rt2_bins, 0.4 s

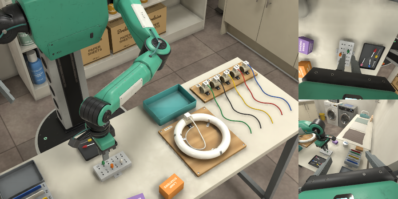R 488 -396 327, 84 24 -50, 41 -87 28, 110. L 634 -155 84, 0 0 -100, -100 0 0, 18. Camera 1302 -408 1048, -59 38 -71, 56 83 -1

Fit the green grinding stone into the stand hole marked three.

0 128 128 128 128 128 128 0 128 124 104 128 128 128 214
